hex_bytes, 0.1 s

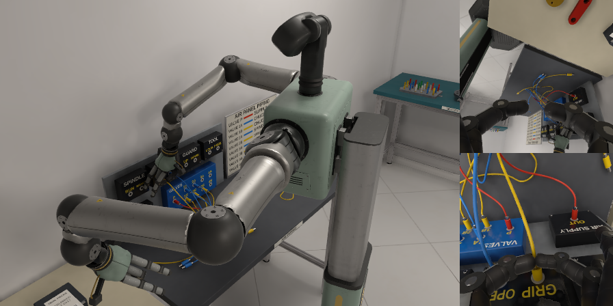R -262 856 1361, -20 97 14, -68 -4 -73, 0, tips 0 -10 129, 23 79 144, 0 6 131, -23 79 145. L -264 748 772, 19 83 53, -94 1 33, 17, tips 0 18 129, 23 -103 129, 0 -16 131, -23 -103 129. Base. Camera 1077, -1 47 88, 100 2 0

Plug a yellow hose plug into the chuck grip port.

7D87FD7FB800800800FFF80080080080082A7ED8008008008008277E7800800800800800800DDF8008008008008008008008008008008008007FC801800
